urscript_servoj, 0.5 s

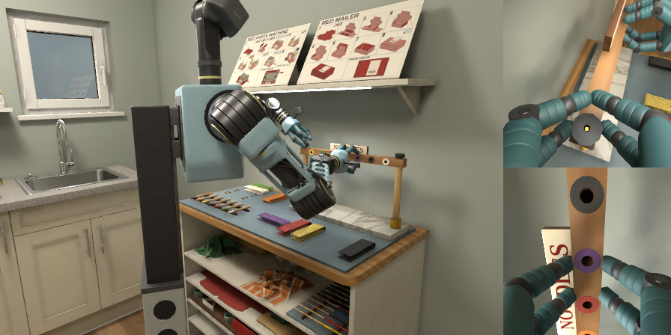R joints 41 -4 -65 75 -46 -34 -101, 599 184 1146, 86 50 1, 1 0 -100, 21, tips 19 -18 131, 19 19 131, -19 19 131, -19 -18 130. L joints -18 86 21 97 122 -58 40, 514 395 1187, 53 -54 -65, -71 -70 0, 0, tips 19 10 127, 19 -3 124, -19 -20 130, -19 20 130. Torso joints 841. Base. Camera -85 -911 1368, 25 95 -20, 96 -26 -2
servoj([0.7166, -0.0622, -1.1320, 1.3047, -0.8055, -0.5857, -1.7598]) # right
rq_move(208) # right
set_thumb([0.019, -0.018, 0.131]) # right
set_index([0.019, 0.019, 0.131]) # right
set_middle([-0.019, 0.019, 0.131]) # right
set_ring([-0.019, -0.018, 0.130]) # right
servoj([-0.3055, 1.4938, 0.3699, 1.6846, 2.1263, -1.0150, 0.7039]) # left
rq_move(255) # left
set_thumb([0.019, 0.010, 0.127]) # left
set_index([0.019, -0.003, 0.124]) # left
set_middle([-0.019, -0.020, 0.130]) # left
set_ring([-0.019, 0.020, 0.130]) # left
set_torso([0.841])
set_base([0.000, 0.000, 0.0000])

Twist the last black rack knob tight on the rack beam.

servoj([0.7145, -0.0658, -1.1331, 1.2976, -0.8084, -0.5852, -1.7589]) # right
rq_move(241) # right
set_thumb([0.019, 0.014, 0.113]) # right
set_index([0.020, -0.025, 0.100]) # right
set_middle([-0.019, -0.025, 0.100]) # right
set_ring([-0.018, 0.028, 0.093]) # right
servoj([-0.3661, 1.3831, 0.5028, 1.7963, 1.8845, -0.9926, 0.9568]) # left
rq_move(163) # left
set_thumb([0.019, 0.029, 0.131]) # left
set_index([0.019, -0.029, 0.131]) # left
set_middle([-0.019, -0.029, 0.131]) # left
set_ring([-0.019, 0.029, 0.131]) # left
set_base([0.000, 0.000, 0.0007])
